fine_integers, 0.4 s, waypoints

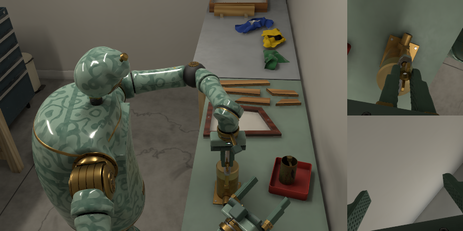R 507 -279 356, 75 51 42, -49 86 -17, 106. L 445 -11 214, 0 1 -100, -100 7 0, 16. Base. Camera 282 -943 1104, 0 81 -59, 100 -4 -7
50680,-27898,35585,-4397,10571,3600,10593,44517,-1091,21445,-21367,22963,140,1581,0,0,0

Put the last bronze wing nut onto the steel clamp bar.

50683,-27897,35580,-4395,10574,3602,10593,44519,-1042,21161,-21370,22951,127,0,-5,4,1
